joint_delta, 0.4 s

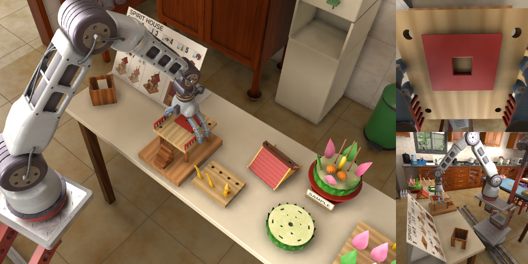R joints 28 35 108 0 37 74, 739 -248 923, 0 0 -100, -20 -98 0, 126, tips 18 -80 142, 18 83 141, -18 82 141, -18 -81 141. Torso joints 445. Base. Camera -48 -718 1997, 56 30 -77, 48 -88 1

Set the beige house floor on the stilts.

R498502500498497503500t500532508i500461510m500458510r500542509 B500500500
